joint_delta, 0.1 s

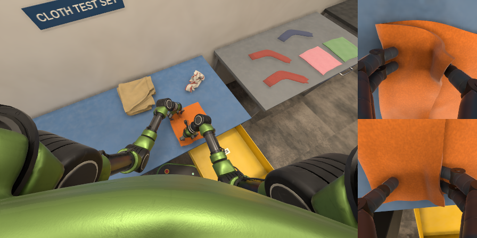R joints -21 -5 89 39 -91 79, 364 -39 825, 0 0 -100, 50 -87 0, 54, tips 0 -36 146, 12 35 146, -12 35 147. L joints -13 6 76 33 -56 123, 522 64 825, 1 0 -100, 53 -85 1, 54, tips 0 36 146, 12 -35 147, -12 -35 147. Torso joints 758. Base. Head 5 66. Camera 92 5 1740, 40 4 -91, 9 -100 0

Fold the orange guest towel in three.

R500501502500498502499t500501500i500500500m500500500 L500498506499497502499t500500500i500500500m500500500 B500500500 E500500
